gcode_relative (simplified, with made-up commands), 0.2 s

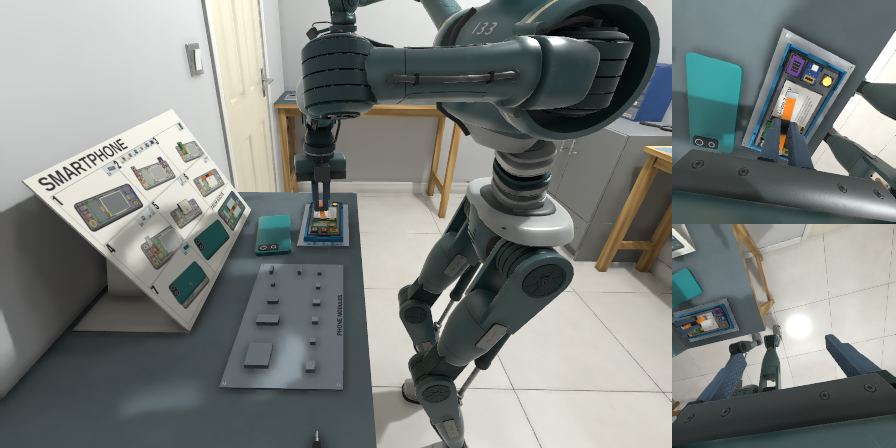R 360 -289 1131, 0 0 -100, 0 -100 0, 110. L 404 -2 912, 0 0 -100, -98 -19 0, 11. Base. Camera 347 716 1280, 3 -86 -50, -100 -3 0

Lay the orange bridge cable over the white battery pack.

T2 G91 G1 X-5.2 Y-15.9 Z-11.3 A0.1 B0.0 C-6.5 S8.6
